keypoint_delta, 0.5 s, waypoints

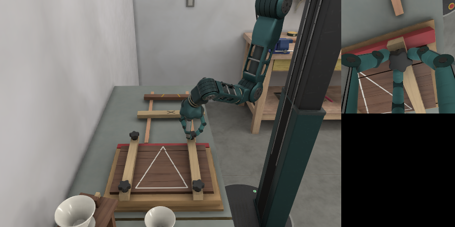R 82 633 887, 0 100 0, 68 0 -74, 32, tips 0 -24 152, 22 13 153, -21 12 152. Base. Camera 739, 0 52 86, 100 1 0

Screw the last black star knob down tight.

R502500501490499513511499485t500489500i508505499m492505500 B500500500
